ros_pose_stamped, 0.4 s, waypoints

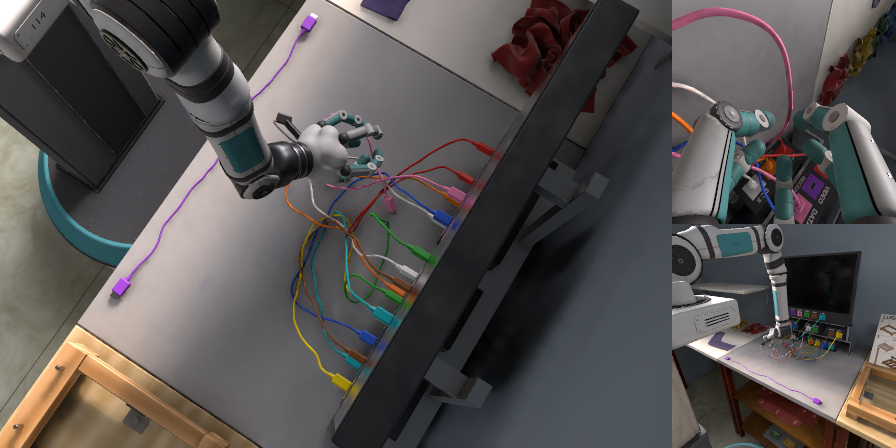R 580 139 86, 42 70 -57, 74 10 66, 40, tips 0 -28 146, 27 -9 147, 17 23 147, -16 22 146, -27 -9 147. Base. Camera 748 -245 1274, -11 19 -98, 85 53 1
pose: {position: {x: 0.5797, y: 0.1393, z: 0.0856}, orientation: {x: -0.489, y: -0.740, z: -0.461, w: 0.022}}
gripper: {position: 0.0402}
thumb: {thumb_x: 0.0000, thumb_y: -0.0282, thumb_z: 0.1464}
index: {index_x: 0.0268, index_y: -0.0087, index_z: 0.1469}
middle: {middle_x: 0.0167, middle_y: 0.0228, middle_z: 0.1469}
ring: {ring_x: -0.0164, ring_y: 0.0224, ring_z: 0.1463}
little: {little_x: -0.0268, little_y: -0.0087, little_z: 0.1469}
base: {forward: 0.0000, left: 0.0000, turn_left: 0.000}

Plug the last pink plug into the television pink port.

pose: {position: {x: 0.5884, y: 0.1539, z: 0.0732}, orientation: {x: -0.487, y: -0.740, z: -0.464, w: 0.021}}
gripper: {position: 0.0151}
thumb: {thumb_x: 0.0000, thumb_y: -0.0147, thumb_z: 0.1462}
index: {index_x: 0.0131, index_y: -0.0046, index_z: 0.1461}
middle: {middle_x: 0.0080, middle_y: 0.0110, middle_z: 0.1461}
ring: {ring_x: -0.0084, ring_y: 0.0120, ring_z: 0.1462}
little: {little_x: -0.0146, little_y: -0.0045, little_z: 0.1461}
